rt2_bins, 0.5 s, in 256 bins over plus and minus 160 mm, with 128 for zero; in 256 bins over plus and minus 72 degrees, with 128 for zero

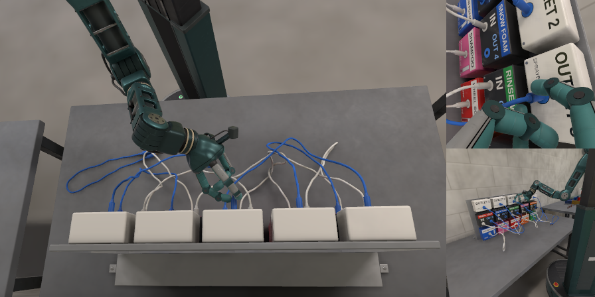R 177 548 1049, 10 88 -47, 89 13 44, 34, tips 0 29 106, 20 12 153, -20 11 152. Base. Camera 243 693 1799, -16 -30 -94, -69 72 -11

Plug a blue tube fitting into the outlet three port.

0 128 128 128 128 128 128 225 128 128 128 110 118 114 145 118 115 128 128 128
